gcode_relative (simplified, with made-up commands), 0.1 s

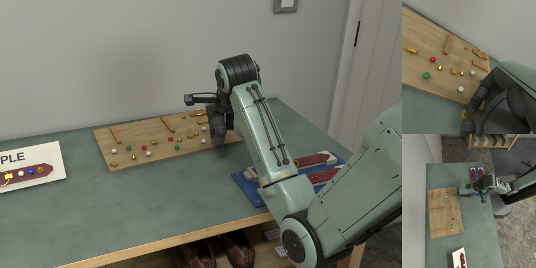R 628 -146 902, 1 0 -100, 84 -55 1, 1, tips 22 41 129, 24 69 130, 8 52 85, -13 49 75. Base. Camera -10 431 1393, 68 -56 -48, -64 -77 -1

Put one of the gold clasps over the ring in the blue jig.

G91 G1 X-18.2 Y-15.4 Z0.5 A0.0 B0.0 C1.4 S0.0
